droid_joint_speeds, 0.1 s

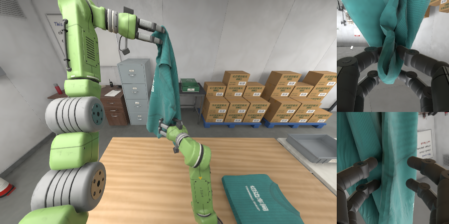R joints -21 13 10 134 156 91 72, 582 7 1305, 90 40 -17, -37 91 17, 40, tips 19 -28 147, 18 28 146, -18 27 147, -18 -28 146. L joints 7 86 38 23 111 -116 -83, 647 31 1678, 33 -91 -24, 94 34 -1, 1, tips 19 9 144, 18 -8 143, -18 -9 144, -18 7 143. Torso joints 804. Base. Head 0 33. Camera 125 1 1671, 84 0 -55, 0 -100 0

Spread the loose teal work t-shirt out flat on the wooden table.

[-0.02, 0.06, -0.01, -0.10, 0.01, -0.06, 0.03, 0.68, 0.000, 0.000, 0.000, 0.000, 0.000, 0.000, 0.000, 0.000, 0.000, 0.000, 0.000, 0.000, 0.00, -0.02, 0.02, 0.01, 0.00, 0.00, 0.01, 1.00, 0.000, 0.000, 0.000, 0.000, 0.000, 0.000, 0.000, 0.000, 0.000, 0.000, 0.000, 0.000, 0.004, 0.000, 0.000, 0.00, 0.00, 0.00]
